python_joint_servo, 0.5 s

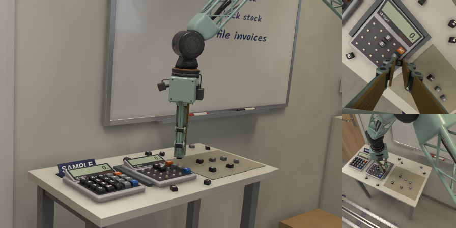R joints 26 51 89 -1 41 27, 806 -388 880, -2 0 -100, -79 -61 1, 19. Torso joints 151. Base. Camera 1762 560 1248, -68 -71 -19, -73 68 8
arm.servo_j([0.460, 0.898, 1.546, -0.013, 0.714, 0.467])
arm.gripper.move(0.019)
torso.move(0.151)
base.move(0.000, 0.000, 0.000)

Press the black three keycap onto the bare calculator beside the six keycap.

arm.servo_j([0.405, 0.963, 1.411, 0.005, 0.764, 1.133])
arm.gripper.move(0.000)
